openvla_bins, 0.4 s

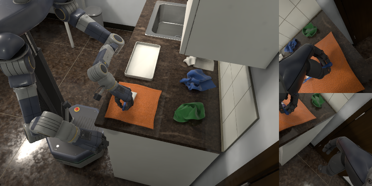R -182 213 791, -4 61 79, 100 -1 6, 42, tips 15 18 125, 23 76 126, 6 75 125, -10 41 65, -22 39 59. L -78 70 974, -3 61 79, -98 -18 10, 9, tips 15 -34 124, 23 -58 125, 6 -58 125, -10 -43 56, -22 -42 51. Base. Camera 1761, 3 -62 -79

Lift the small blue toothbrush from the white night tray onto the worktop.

128 128 128 128 128 128 113 128 128 128 128 128 128 128 128 128 128 128 128 128 128 128 127 133 135 128 128 128 0 128 128 128 128 128 128 128 128 128 128 128 128 128 128 128 128 128 128
